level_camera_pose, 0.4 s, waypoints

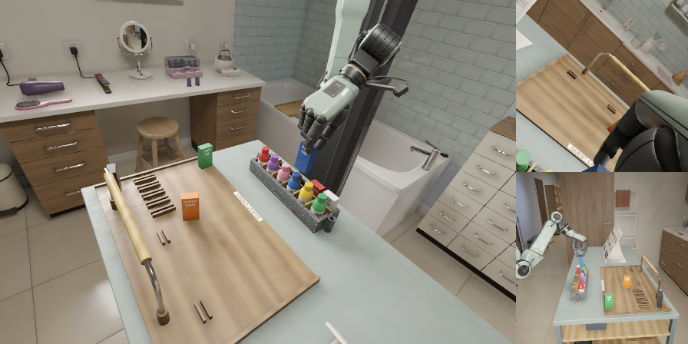R 180 322 548, -7 100 6, -80 -2 -60, 8, tips 20 37 148, 22 73 150, 8 54 76, -14 52 68. Base. Camera 527, 7 61 79, 99 -12 0
R545580387493600506420498440008t500500500i500500500m500500500r500500500 B500500500

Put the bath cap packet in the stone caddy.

R550591393495600508419500442000t501509498i502491498
